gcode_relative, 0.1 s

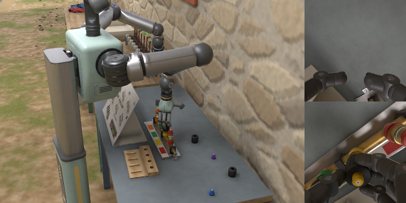R 393 -65 116, 0 -1 -100, -69 -72 1, 29, tips 0 -20 144, 23 10 143, 0 27 147, -23 11 143. L 560 345 198, 1 0 -100, 63 -77 1, 20, tips 0 20 129, 23 -102 129, 0 -18 130, -23 -102 129. Base. Camera -346 -1374 1006, 40 80 -45, 89 -45 0

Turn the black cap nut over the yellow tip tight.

T1 G91 G1 X-0.4 Y-0.1 Z0.1 A0.2 B-0.2 C-11.5 S14.7
T2 G91 G1 X0.0 Y0.0 Z0.0 A0.0 B0.0 C0.0 S20.2
